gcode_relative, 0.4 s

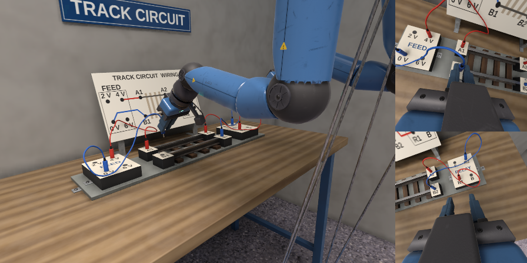R 453 -268 209, 64 -9 -77, -13 -99 0, 38. L 554 165 157, 69 0 -72, 5 -100 5, 12. Base. Camera -102 607 342, 72 -65 -26, -68 -74 -4

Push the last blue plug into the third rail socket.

T2 G91 G1 X11.3 Y0.2 Z-38.8 A2.7 B-3.4 C-2.6 S0.0
